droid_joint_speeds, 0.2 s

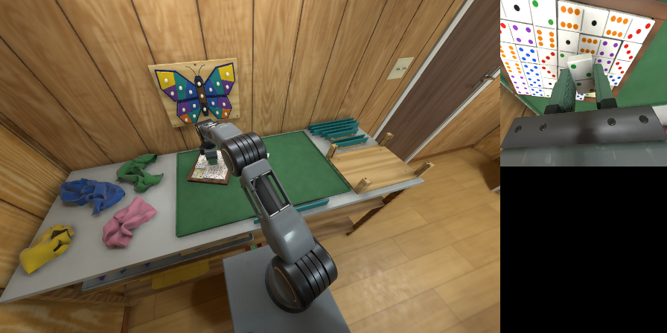R joints -16 53 63 0 64 109, 628 158 85, 0 0 -100, -100 5 0, 27. Torso joints 484. Base. Camera 15 144 689, 64 -19 -75, -28 -96 0

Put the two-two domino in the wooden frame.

[-0.36, 0.31, -0.48, -0.03, 0.18, 1.25, 0.82, 0.000, 0.000, 0.000, 0.00]
